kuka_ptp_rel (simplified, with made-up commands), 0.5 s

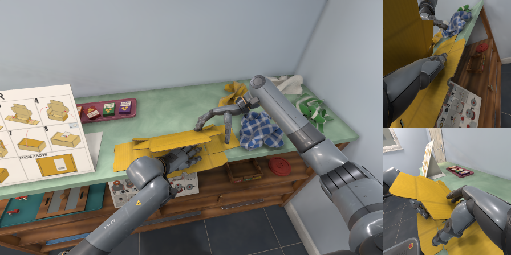R joints 30 42 -16 84 102 -85 -14, 541 -168 892, -53 46 -71, 64 77 2, 96, tips 17 -13 122, 29 107 123, 6 106 125, -18 106 121. L joints 12 24 -51 112 12 -51 16, 476 -48 790, 15 -15 -98, -68 70 -21, 28, tips 57 -103 74, 33 -143 96, 6 -153 101, -22 -144 97. Torso joints 639. Base. Camera 127 -14 1394, 67 -13 -73, -19 -98 0

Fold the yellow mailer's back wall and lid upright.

R: PTP_REL {A1 0.44, A2 3.05, A3 0.19, A4 8.05, A5 -3.95, A6 9.68, A7 33.90}
R: SET_middle({middle_x 0.0, middle_y 1.4, middle_z -0.3})
R: SET_ring({ring_x -0.3, ring_y 3.7, ring_z -0.3})
L: PTP_REL {A1 -0.05, A2 0.00, A3 -0.02, A4 -0.23, A5 0.02, A6 0.26, A7 -0.06}
L: GRIP(13.6)
SET_torso({t1 1.4})
